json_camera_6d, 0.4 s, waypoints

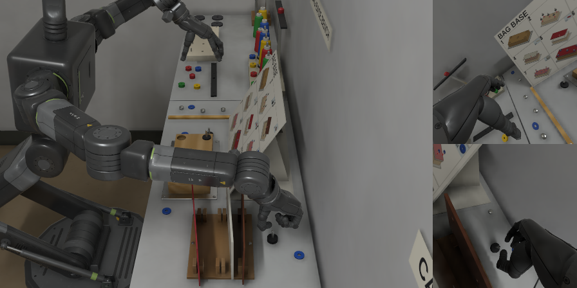R 136 196 1113, -10 84 53, 87 -18 45, 9, tips 17 30 106, 18 64 108, 6 44 74, -10 41 66, -22 39 59. L -49 -280 1534, 3 81 58, -100 0 4, 96, tips 15 12 123, 21 -106 124, 4 -106 125, -13 -107 122, -28 -104 102. Base. Camera 862, -2 -81 -58
{"right": {"position": [0.136, 0.196, 1.113], "rotation": [-0.474, -0.511, 0.717, 0.874, -0.179, 0.451], "gripper": 0.009, "thumb": [0.017, 0.030, 0.106], "index": [0.018, 0.064, 0.108], "middle": [0.006, 0.044, 0.074], "ring": [-0.010, 0.041, 0.066], "little": [-0.022, 0.039, 0.059]}, "left": {"position": [-0.049, -0.280, 1.534], "rotation": [-0.032, 0.582, -0.812, -0.999, 0.002, 0.041], "gripper": 0.096, "thumb": [0.015, 0.012, 0.123], "index": [0.021, -0.106, 0.124], "middle": [0.004, -0.106, 0.125], "ring": [-0.013, -0.107, 0.122], "little": [-0.028, -0.104, 0.102]}, "base": [0.000, 0.000, 0.000]}

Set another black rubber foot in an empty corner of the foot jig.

{"right": {"position": [0.136, 0.199, 1.115], "rotation": [-0.473, -0.510, 0.719, 0.875, -0.178, 0.450], "gripper": 0.009, "thumb": [0.017, 0.029, 0.106], "index": [0.018, 0.064, 0.108], "middle": [0.006, 0.044, 0.074], "ring": [-0.010, 0.041, 0.066], "little": [-0.021, 0.039, 0.059]}, "left": {"position": [-0.048, -0.279, 1.534], "rotation": [-0.032, 0.582, -0.813, -0.999, 0.002, 0.041], "gripper": 0.096, "thumb": [0.015, 0.012, 0.123], "index": [0.021, -0.106, 0.124], "middle": [0.004, -0.106, 0.125], "ring": [-0.013, -0.107, 0.122], "little": [-0.028, -0.104, 0.102]}, "base": [0.000, 0.000, 0.000]}
